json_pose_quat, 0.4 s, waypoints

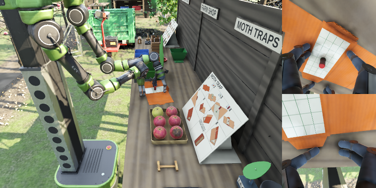R 462 134 5, 2 -10 -99, 20 -97 10, 44, tips 0 -31 129, 12 30 131, -12 30 131. L 602 209 17, 1 1 -100, 59 -81 0, 95, tips 0 56 146, 12 -56 146, -12 -56 146. Base. Camera 509 -1011 732, -4 85 -53, 100 2 -3
{"right": {"position": [0.462, 0.134, 0.005], "rotation": [0.051, 0.994, 0.100, 0.005], "gripper": 0.044, "thumb": [0.000, -0.031, 0.129], "index": [0.012, 0.030, 0.131], "middle": [-0.012, 0.030, 0.131]}, "left": {"position": [0.602, 0.209, 0.017], "rotation": [0.003, -0.951, -0.309, -0.006], "gripper": 0.095, "thumb": [0.000, 0.056, 0.146], "index": [0.012, -0.056, 0.146], "middle": [-0.012, -0.056, 0.146]}, "base": [0.000, 0.000, 0.000]}

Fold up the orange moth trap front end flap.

{"right": {"position": [0.471, 0.136, 0.013], "rotation": [0.051, 0.994, 0.095, 0.007], "gripper": 0.045, "thumb": [0.000, -0.032, 0.130], "middle": [-0.012, 0.029, 0.131]}, "left": {"position": [0.599, 0.209, 0.006], "rotation": [0.001, -0.951, -0.310, -0.001], "thumb": [0.000, 0.057, 0.145], "index": [0.012, -0.055, 0.146], "middle": [-0.012, -0.055, 0.148]}}
